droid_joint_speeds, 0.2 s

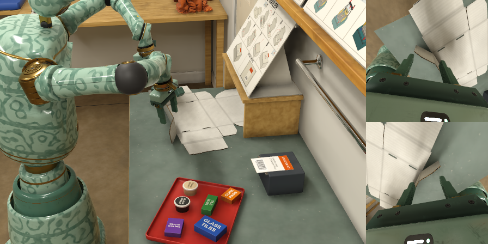R joints 118 34 -112 112 113 -76 140, 491 -109 100, 13 13 -98, -66 -73 -18, 63. L joints 124 47 -118 123 110 -76 147, 464 183 99, 15 -9 -98, 78 -61 17, 65. Torso joints 242. Base. Camera 337 -1616 933, 12 86 -50, 99 -15 -3

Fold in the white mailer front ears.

[0.02, 0.01, -0.01, 0.03, -0.02, 0.00, 0.07, 0.43, 0.00, 0.00, 0.00, 0.01, 0.00, 0.00, 0.00, 0.41, 0.000, 0.000, 0.000, 0.00]
